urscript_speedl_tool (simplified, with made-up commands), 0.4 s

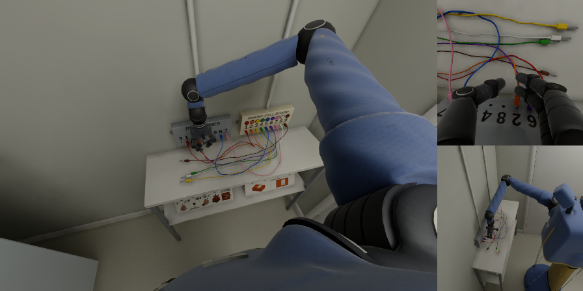R -81 674 599, 4 99 13, -97 7 -24, 18, tips 0 -21 177, 15 20 178, -15 20 179. Base. Head -22 48. Camera 804, 0 75 67, 100 0 0

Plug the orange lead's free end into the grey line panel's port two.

speedl(in_tool([-0.035, -0.008, 0.011, 0.00, 0.00, 0.00]), a=5)
rq_move(225)
set_thumb([0.000, 0.000, 0.000])
set_index([0.000, 0.000, 0.000])
set_middle([0.000, 0.000, 0.000])
set_base([0.000, 0.000, 0.003])
set_head([0.00, 0.00])
